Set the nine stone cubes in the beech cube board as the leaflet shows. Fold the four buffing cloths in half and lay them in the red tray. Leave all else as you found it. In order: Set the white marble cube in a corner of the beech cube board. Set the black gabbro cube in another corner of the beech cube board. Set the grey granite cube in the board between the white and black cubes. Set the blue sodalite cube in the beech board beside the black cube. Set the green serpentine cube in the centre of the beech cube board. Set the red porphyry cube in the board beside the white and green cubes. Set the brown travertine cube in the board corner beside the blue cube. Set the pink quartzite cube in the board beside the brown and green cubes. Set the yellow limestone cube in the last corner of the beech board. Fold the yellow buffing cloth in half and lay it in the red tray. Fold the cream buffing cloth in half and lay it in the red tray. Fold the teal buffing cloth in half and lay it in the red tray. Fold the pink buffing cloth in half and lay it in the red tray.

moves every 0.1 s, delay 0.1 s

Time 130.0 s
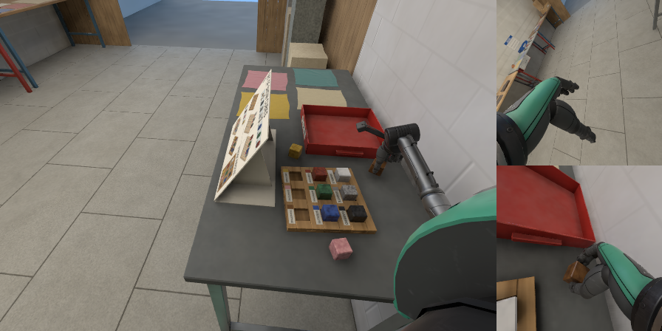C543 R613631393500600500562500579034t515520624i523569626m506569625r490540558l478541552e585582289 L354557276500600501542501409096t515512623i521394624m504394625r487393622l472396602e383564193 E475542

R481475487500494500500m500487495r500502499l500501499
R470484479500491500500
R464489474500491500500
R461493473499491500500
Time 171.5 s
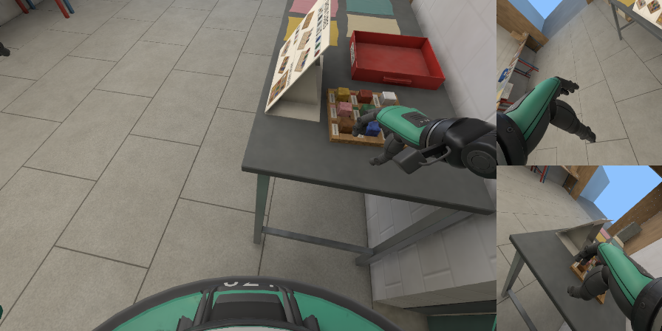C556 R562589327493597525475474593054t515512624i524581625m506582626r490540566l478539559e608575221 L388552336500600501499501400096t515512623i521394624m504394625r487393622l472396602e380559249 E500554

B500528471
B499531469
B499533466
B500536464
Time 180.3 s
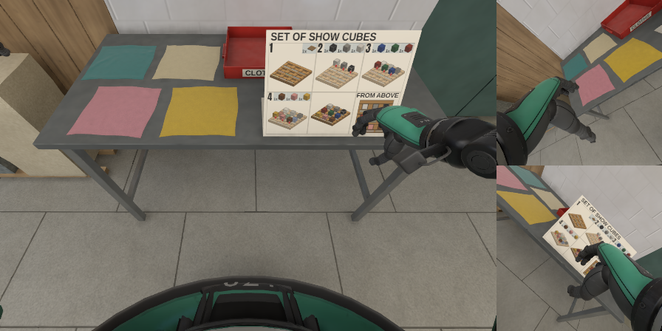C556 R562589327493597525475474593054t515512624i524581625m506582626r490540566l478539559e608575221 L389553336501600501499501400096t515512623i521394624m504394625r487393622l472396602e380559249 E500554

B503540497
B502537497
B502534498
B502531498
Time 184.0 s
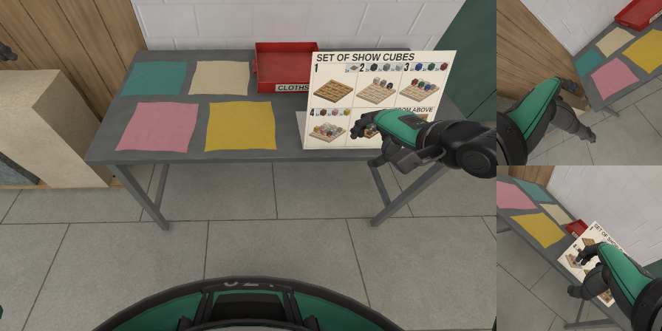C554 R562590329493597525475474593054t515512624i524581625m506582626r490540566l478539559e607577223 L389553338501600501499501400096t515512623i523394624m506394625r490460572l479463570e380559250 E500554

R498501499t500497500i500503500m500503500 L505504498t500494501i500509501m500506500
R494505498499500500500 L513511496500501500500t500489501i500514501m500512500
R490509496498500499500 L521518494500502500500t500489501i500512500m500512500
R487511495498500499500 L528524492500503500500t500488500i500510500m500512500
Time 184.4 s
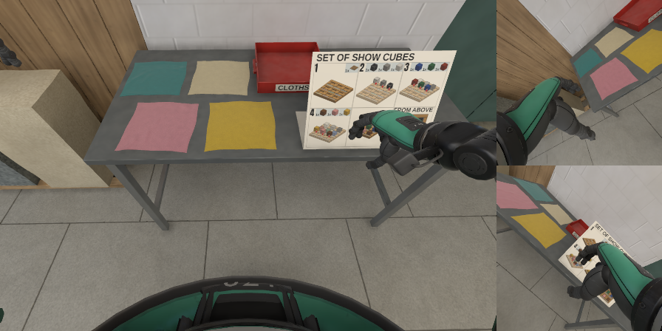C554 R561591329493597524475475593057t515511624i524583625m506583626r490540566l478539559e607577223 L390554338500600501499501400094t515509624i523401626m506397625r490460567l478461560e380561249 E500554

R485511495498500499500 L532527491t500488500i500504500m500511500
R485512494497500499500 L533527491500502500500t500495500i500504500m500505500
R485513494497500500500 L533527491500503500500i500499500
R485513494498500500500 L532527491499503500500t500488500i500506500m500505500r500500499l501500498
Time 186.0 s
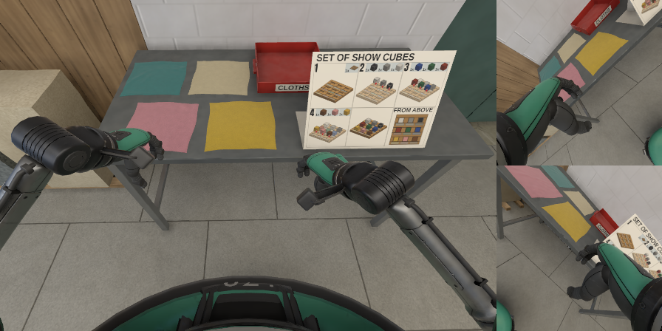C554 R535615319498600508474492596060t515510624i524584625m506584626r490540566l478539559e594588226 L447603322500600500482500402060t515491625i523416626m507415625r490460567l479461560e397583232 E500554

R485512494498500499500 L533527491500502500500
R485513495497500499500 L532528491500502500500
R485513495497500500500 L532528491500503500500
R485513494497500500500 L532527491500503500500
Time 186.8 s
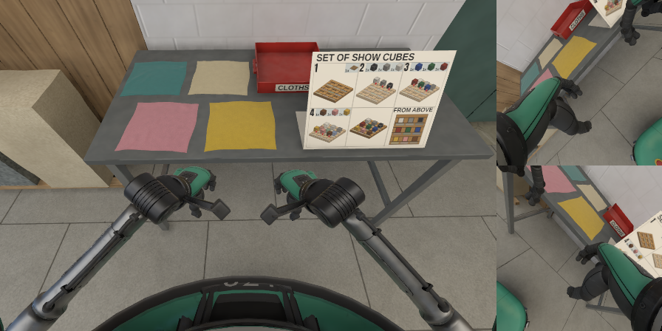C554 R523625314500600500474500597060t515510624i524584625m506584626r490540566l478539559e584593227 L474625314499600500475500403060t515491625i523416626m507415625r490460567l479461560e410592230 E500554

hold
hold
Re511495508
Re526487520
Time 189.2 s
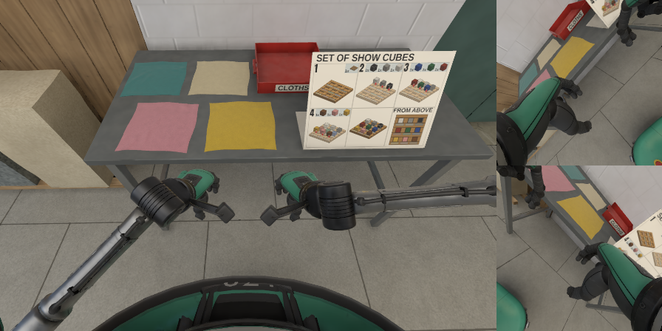C554 R522626314500600500474500597060t515510624i524584625m506584626r490540566l478539559e609547278 L475626314500600500474500403060t515491625i523416626m507415625r490460567l479461560e410592229 E500554

hold
hold
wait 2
B501500500
B504500500
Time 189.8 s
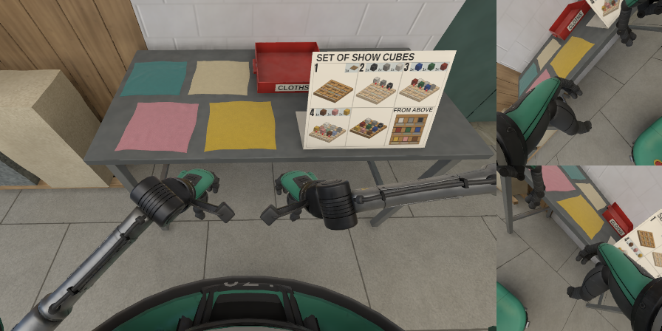C554 R522626314500600500474500597060t515510624i524584625m506584626r490540566l478539559e607542282 L475626314500600500474500403060t515491625i523416626m507415625r490460567l479461560e410592229 E500554

B509500500
B514501500
B518501501
B522501501
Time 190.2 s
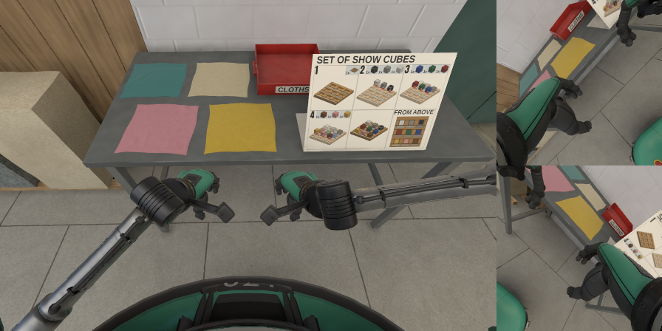C554 R522625314500600500474500597060t515510624i524584625m506584626r490540566l478539559e607542283 L475625314500600500474500403060t515491625i523416626m507415625r490460567l479461560e410592230 E500554

B527502500
R501500501 B531502500
B534502501
B537502501
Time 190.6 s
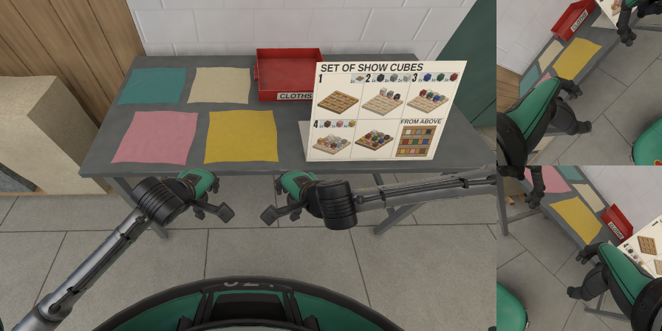C554 R522626314500600500474500597060t515510624i524584625m506584626r490540566l478539559e607542284 L475625314500600500474500403060t515491625i523416626m507415625r490460567l479461560e410592232 E500554

B540502501
B542502501
B543503501
B545503501
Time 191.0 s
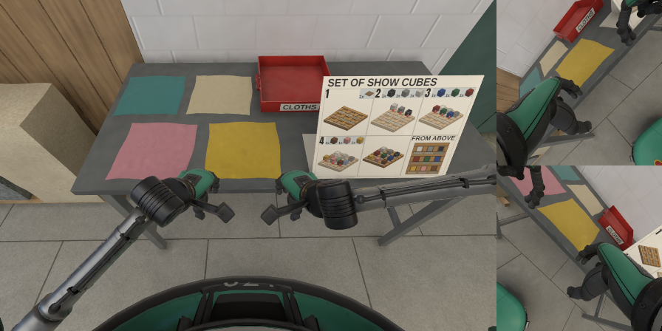C554 R522626314500600500474500597060t515510624i524584625m506584626r490540566l478539559e607542282 L475626314500600500474500403060t515491625i523416626m507415625r490460567l479461560e410592229 E500554

B546503501
B546502501
B545502501
B544503501
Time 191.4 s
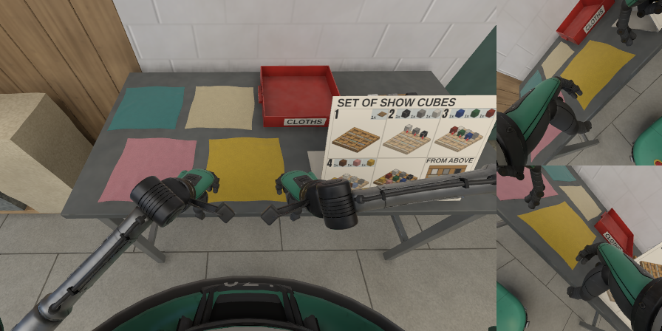C554 R523626314500600500474500597060t515510624i524584625m506584626r490540566l478539559e607542281 L475626314500600500474500403060t515491625i523416626m507415625r490460567l479461560e411592229 E500554

B543503501
B541502501
B539502501
B536502500
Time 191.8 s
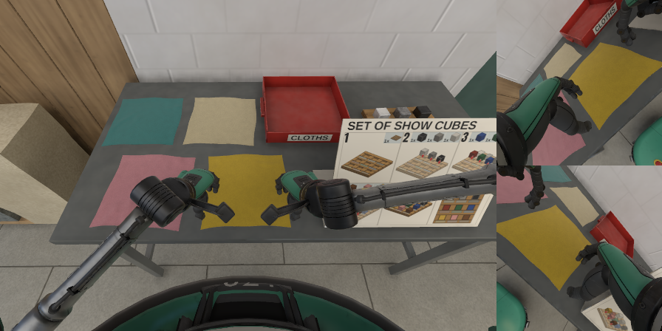C554 R522626314500600500474500597060t515510624i524584625m506584626r490540566l478539559e607542281 L475626314500600500474500403060t515491625i523416626m507415625r490460567l479461560e411592229 E500554

B532502500
B529502501
B525501501
B521501500
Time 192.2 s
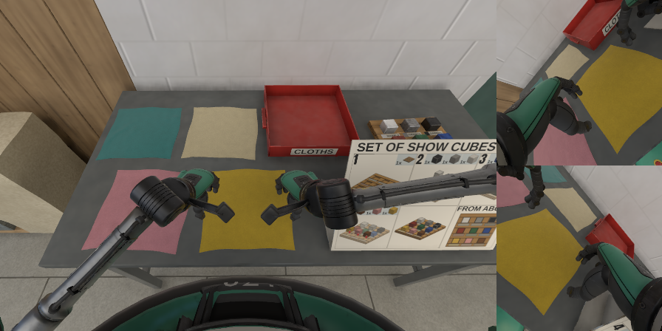C555 R522626314500600500474500597060t515510624i524584625m506584626r490540566l478539559e607542281 L475626314500600500474500403060t515491625i523416626m507415625r490460567l479461560e410592229 E500554

B516501500
B512501500
B507500500
hold
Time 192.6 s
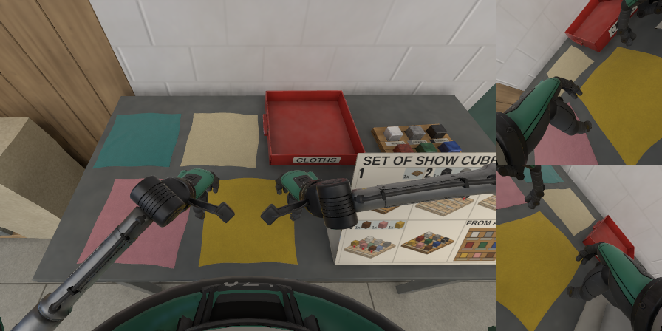C555 R522626314500600500474500597060t515510624i524584625m506584626r490540566l478539559e607542281 L475626314500600500474500403060t515491625i523416626m507415625r490460567l479461560e410592229 E500554

hold
hold
hold
hold
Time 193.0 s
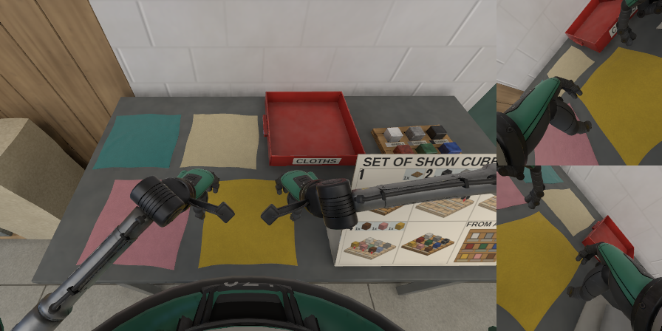C554 R522626314500600500474500597060t515510624i524584625m506584626r490540566l478539559e607542282 L475626314500600500474500403060t515491625i523416626m507415625r490460567l479461560e410592230 E500554

hold
hold
R500501500 L500501499
R499507499 L501507499
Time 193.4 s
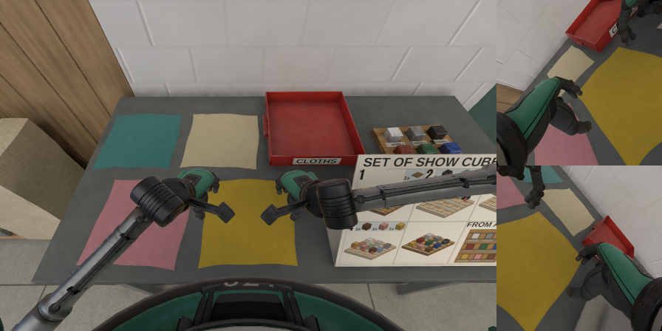C555 R522626314500600500474500597060t515510624i524584625m506584626r490540566l478539559e607542281 L475626314500600500474500403060t515491625i523416626m507415625r490460567l479461560e410592229 E500554

R498514500 L501514499
R497522500500499500500 L501521499
R497527500 L502525500500499500500
R497528500500499500500e490513505 L502527500
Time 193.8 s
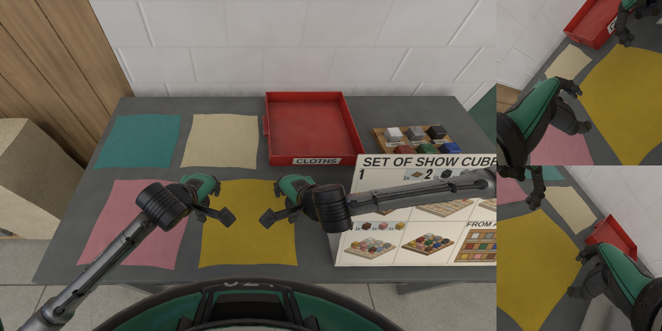C554 R522632314500600500474500596060t515510624i524584625m506584626r490540566l478539559e605545282 L475631313500600500474500403060t515491625i523416626m507415625r490460567l479461560e411592228 E500554

R496527500e489513505 L502526499
R497522500501499500500e491512503 L501521498
R498515500 L501515499500499499500
R499509500 L500509500
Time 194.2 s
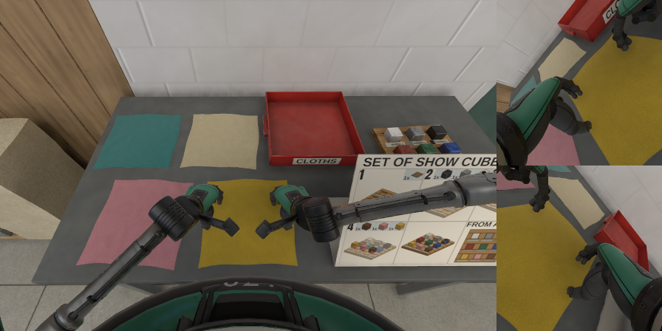C554 R520643314500600500472500596060t515510624i524584625m506584626r490540566l478539559e601551284 L476642313500600500475500403060t515491625i523416626m507415625r490460567l479461560e412593226 E500554

R500506500 L500506500
R501505501 L500505500
R500504500 L500504500
R500505500 L500504500
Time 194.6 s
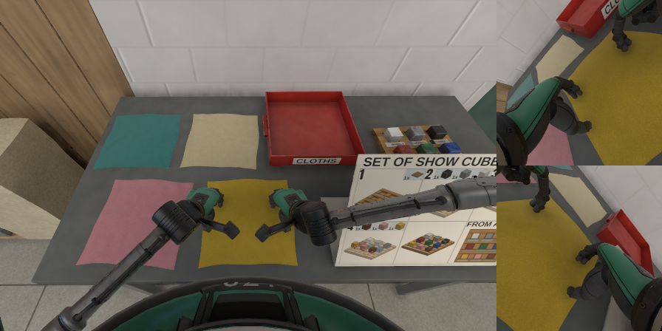C554 R520647314500600500472500596059t515509624i524584625m506584625r490540566l478539559e600553284 L476646313500600500476500403060t515491625i523416626m507415625r490460567l479461560e413593225 E500554

R500507499m500501500 L500505500
R501507499
Ri500501500
Rt501501500
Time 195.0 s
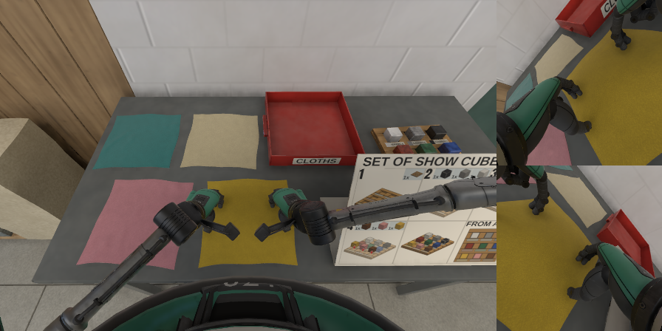C554 R520647315500600501472499596060t514508624i524584625m506583625r490540566l478539559e600554285 L476647313500600500476500403060t515491625i523416626m507415625r490460567l479461560e413594226 E500554

Rm500502500
Rm501503501 Li501500500
Rt502502500
Ri500501500
Rt502502501
hold
Ri500502501m501503501
R501505499t502502501 Lm499500501
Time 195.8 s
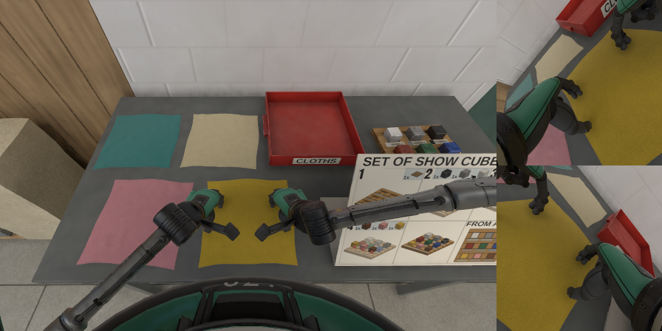C554 R520647315500600500472500596060t514509624i524584625m506584625r490540566l478539559e600553285 L476647313500600500476500403060t515491625i524416626m507415625r490460567l479461560e413593226 E500554

R501503499m501504502 L500502501
R501502500t502502500
Rt502501500i499502500m500501501 Li500500499
Rt500507499i499497499m499496499r500500499
Rt500514498i499493499m499493498r500500497l501500497
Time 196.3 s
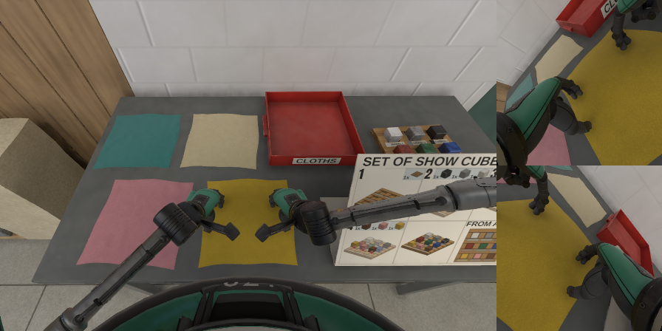C554 R520646315500600501472499596060t515510625i524586626m507584626r490540566l478539559e600553284 L476647313501600500476501403059t515491625i524416625m506416625r490460567l479461560e413593226 E500554

Rt501521497i500490499m499489498 Lt500498500i500503501m500502500
Rt502529494i500486498m500486497r500500497 Lt500495500i500506501m500505500
R500502500t502525494i499484498m500486497r500500497l501501498
Rt501518495i499484498m500488498l501501498 Lt500496500i500505500m500505500
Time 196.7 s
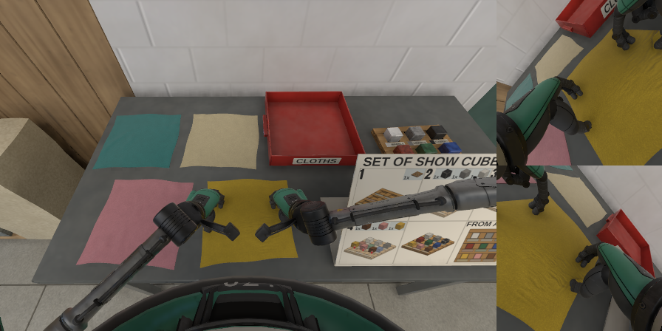C554 R520647315500600501472499596031t516529622i523578625m506573623r490540563l479539556e600553284 L476647313501600501476501403057t515489625i524418626m506417625r490460567l479461560e413593225 E500554

Rt501511497i499486498m500490499r500500497l500500498 Lt500496500i499505500m500505500
Rt500507498i499488498m500492499r500500497l500500498 Lt500496500i499506500m500505500
Rt500506499i499490498m500492499l500500498 Lt500496500m500505500
Rt500506499i499492499m500493499r500501497l500501498 Lt500496500i500506500m500505500
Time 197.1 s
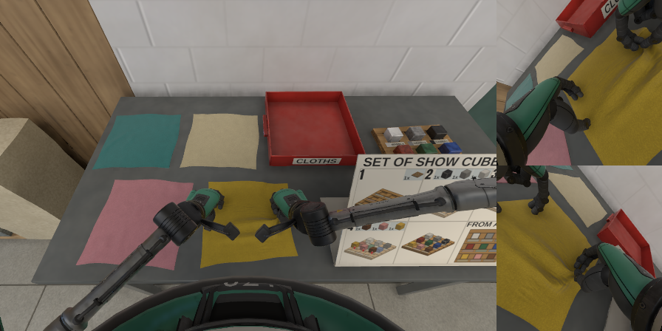C554 R520647314500600501472499596000t518548617i523561623m506559621r491540560l479540554e600554284 L476647313501600501476501403048t515485625i524421626m506421625r490460567l479461560e413593225 E500554

Rt500506498i500493498m500494499 Lt500496500m500505500
Rt500507498i499492498m499494499l500501499 Lt500496500i500507500m500506500
Rt500508497i499491498m499494499r499501499l500501499 Lt500495500i499507500m500506500
Rt501509497 Li499508499m500506499
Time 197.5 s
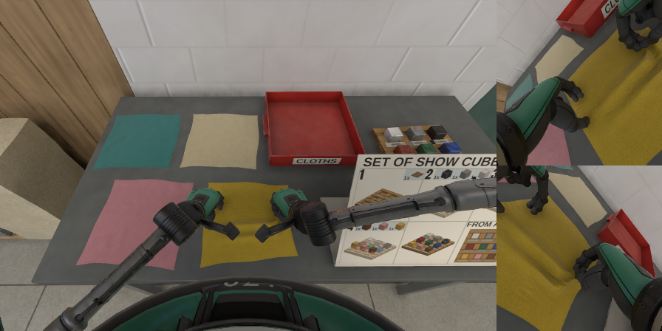C554 R520647314500600500472500596000t517549618i523558623m506553621r491541557l479541552e600554284 L476647313501600501476501403042t515481625i524424626m507424626r490460567l479461560e413593225 E500554

Rt501509496i499490497m500494498r499501499 Lt500495500i499504499m500506500
Rt501509496r500501499 Lt500495500m500506500
Rt501510495i499489496m500494497 Lt500495500m500505500
Lt500494500i500502500m500506500
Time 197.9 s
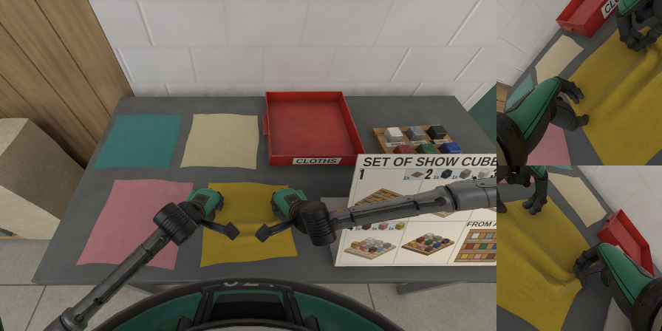C554 R520647315500600501472499596000t517551618i523557624m505550621r490542556l478542551e600554284 L476647313501600500476501403032t515476625i524426626m507432626r490460567l479461560e413593225 E500554

Ri498489496 Lt500493499
Lt500492499m500506499
Rt501511495m500494498 Lt500494499m500501499
Ri498489496 Lt500496500
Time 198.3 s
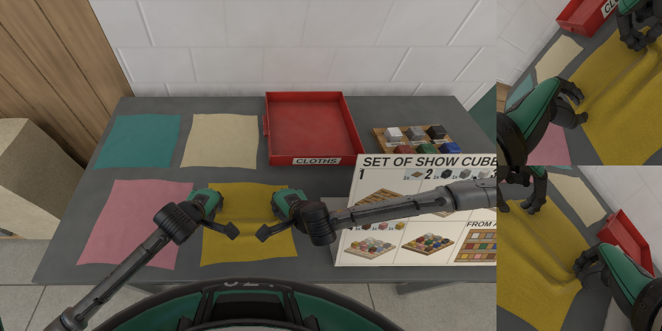C554 R520647315500600501472499596000t517551618i524556624m505550621r490543556l478542551e600554284 L476647313501600500476500403023t515470624i524428626m507435626r490460567l479461560e413594225 E500554

Lt500497500
Ri498488496m500494497 Lt500497500
Rt501512494 Lt500496500
Rm499493497 Lt500496500
Rt501513494 Lt500496500
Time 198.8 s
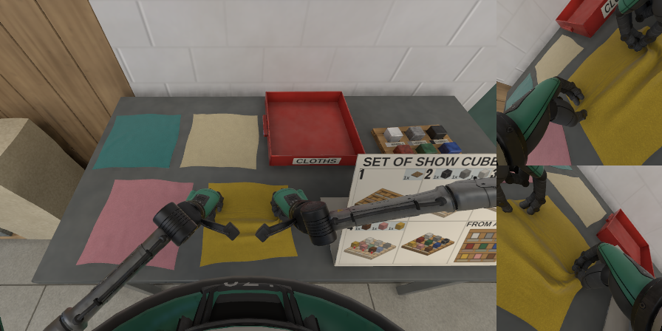C554 R520647315500600501473499596000t517551619i524555625m506549622r490543556l478542551e600553284 L476647313501600500476501403019t515466624i524428626m507435625r490460567l479461560e413593225 E500554

Lt500495500
Ri496488495 Lt500494500
Rt498488505i499500500m502505503r500498507l501498506 Lt500493499
Rt498491505i500497500m502502503r500498510l501497509 Lt500491497i500506499m499504499r500500499l500500499
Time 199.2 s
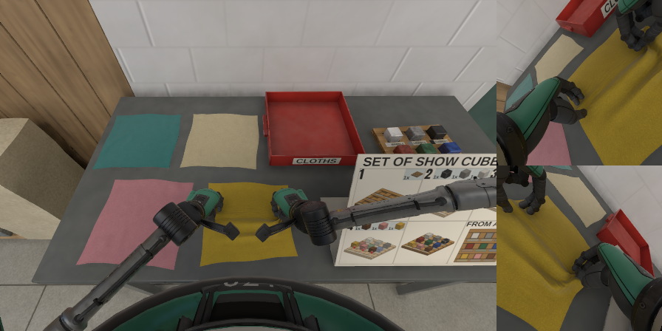C554 R520647315500600501473499596000t517552619i524555625m505547622r490543556l478542551e600553284 L476647313501600500476500403017t515463626i524427626m507435625r490460567l479461560e413593226 E500554

Rt499493504i500496500m501501503 Lt502481492i499511498m499510497r500500497l500500498
Rt498496503m500499502 Lt503472487i498516496m499514495l501500497
Rt498498502i499494500 Lt503478489i498515496m500511495r500500497
Lt501485492r500500497l501499497
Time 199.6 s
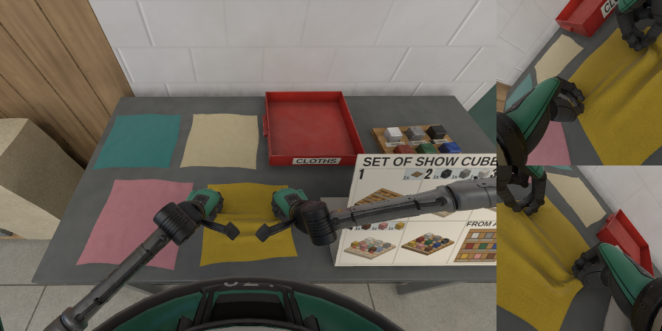C554 R520646315500600501472499596000t517548623i524555626m506546624r490540566l479539560e600553284 L476647313500600500476500403000t517448620i523435624m506441624r490460564l479461558e413594225 E500554

R499500500500500500500t498500501i500493499 L499500500r500500497
R499500500t499505497i498493497m500497498r500500499l500500499 Lt501485492m499509496r500500497l500500498
Rt500515493i496487495m499492496r500500497l500500498 Lr500500497l500500498
Rt502524486i494483492m498488492l501500497 L500500500l500500498
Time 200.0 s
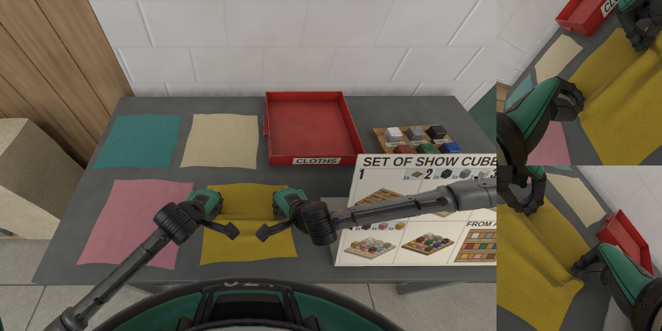C554 R520646315500600501473499596000t517548624i525553627m506546625r490541566l479539560e600553284 L476647313500600500476500403000t517448620i524435624m506442623r490460561l479460555e413594226 E500554

Rt502524488r500500497 Lt501485492r500499497l500499498
Rt502522488i496482492r500500497l501501497 Li498511497l500499498
Rr500500497
Rm498491494r500500497l500500498 Lt501485492r499499499l500499499
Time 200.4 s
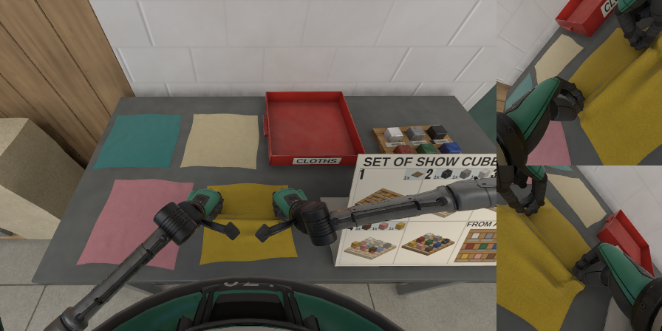C554 R520646315500600501472499596000t517549623i520556627m506543623r490541562l479539556e600553284 L476647313500600500476500403000t517447620i523435625m505444623r490459558l479460552e414594226 E500554

Rr500500497l500500498 Ll500499499
Rm499495497l500500498 Lm500507497r500499499
Rr500501497l500501498 Lr500499499
Rl500501498 Lt501484492r500498499
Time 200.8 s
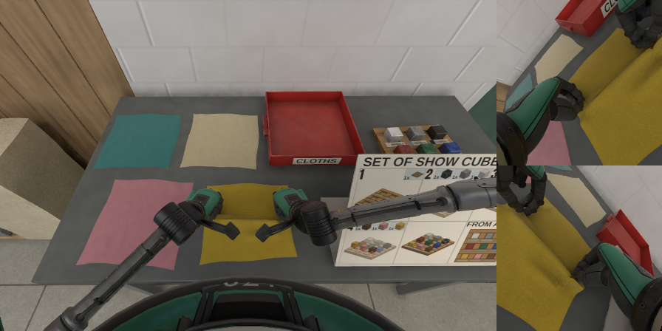C554 R520646315500600501472499596000t516548623i517556627m505539620r490540559l479539553e600553284 L476647313500600500476500403000t517447620i523435625m505444623r490458557l478458551e414594226 E500554

Lm500508496
Rr499501499l500501499
Lt501484491i499512496
Rr500502499l500501499
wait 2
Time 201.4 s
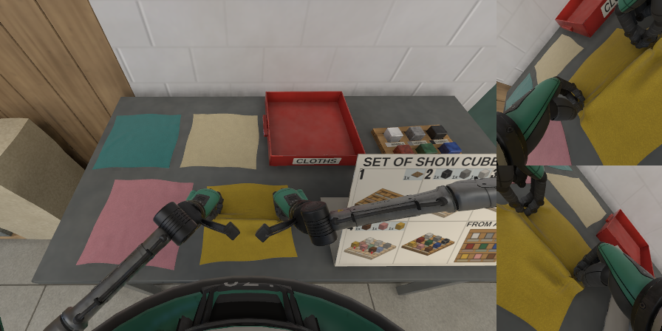C554 R520646315500600501472499596000t516548623i517556627m505539620r490543556l478542551e600553284 L476647313500600500476500403000t518447621i524435625m506446622r490457556l478458551e414594226 E500554

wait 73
R500498500 L500498500
R500495500 L500495500
R500492501 L500493500
R500491501 L500491500
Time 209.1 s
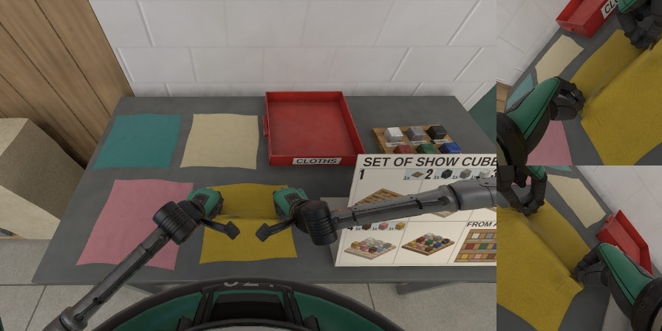C554 R520645314500600501472499596000t516548623i517556627m505539620r490543556l478542551e600553284 L476646313500600500476500403000t518445620i524436624m506447621r490457556l478458551e413594225 E500554

R500490500 L500490500
R500490500 L500490500t501488493
R500494500 L500494500m500503499
Rt500505498i505489497m501507503r499499502l501500502 Lt498514506i500498501m501494505r500503510l501503509
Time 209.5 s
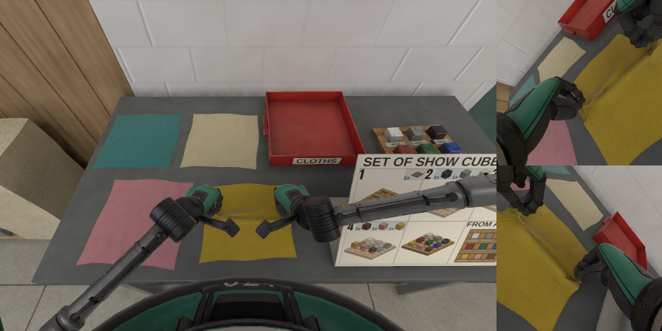C554 R520641315500600501472499596000t516548623i517556627m505539620r490543556l478542551e602551283 L476642313500600500476500403000t517442618i524437624m506449621r490457556l478458551e413593226 E500554

Rr500499503l501499503 Lt498511506i500501501m501497504
Rt500506498r500499503 Lt498513505m501498504
Rt499504498i499490496r500501498l500501499 Li499504500m500501502
Rt498500500i498493498m500505503l500501498 Li500504500m500502501
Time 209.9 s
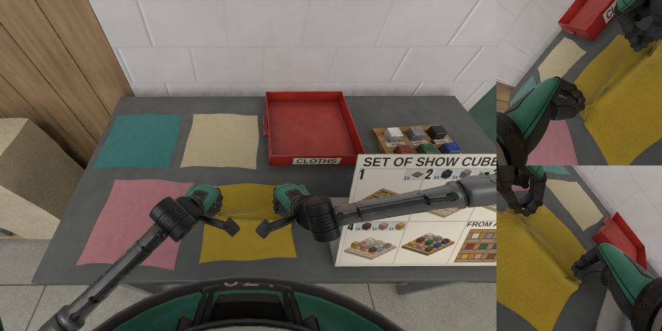C554 R520641315500600501472499596000t517549623i525555627m506543621r490542559l479541553e602551283 L476642313500600500476500403000t518450623i524438625m506448624r490460565l479461560e413593226 E500554

Rt497496501i499496499m500507504r500500499l500500499 Li500504500
Rt497497500m500506503r500498503l501499503 Li500505500
Rt497497500r500498505l501498505 Li500505500
Rt498498500r500499505 Li500505500
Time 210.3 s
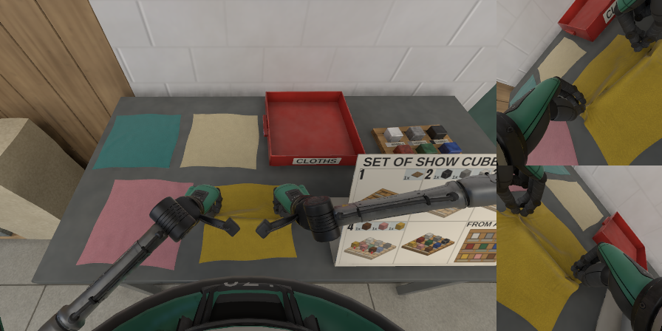C554 R520641315500600501472499596000t517547623i525554627m505544622r490542558l479541553e602551283 L476642313500600500476500403000t518453623i524442626m506451624r490460566l479461560e413593226 E500554

Rt498499500 Li499506500
Ri498496499 Lt498501500i499504499m500499500
Lt498499499m501500500r500500498l500499498
Rr500500499 Li499503498m500500501r500500497l501500497
